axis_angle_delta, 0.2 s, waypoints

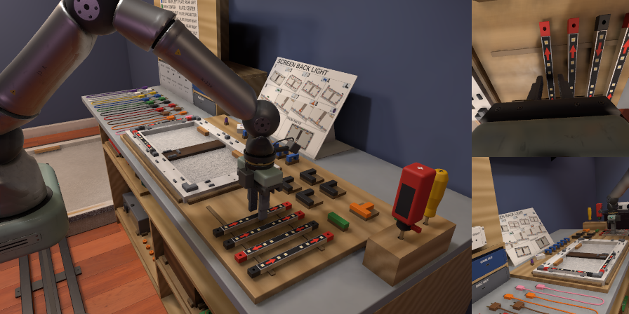R 519 -313 49, 0 0 -100, 0 -100 0, 30. Camera 133 -839 502, 47 76 -44, 85 -53 0

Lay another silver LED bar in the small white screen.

position: 0.0 0.0 -0.9; rotation: -0.37 -0.61 0.70 0.6
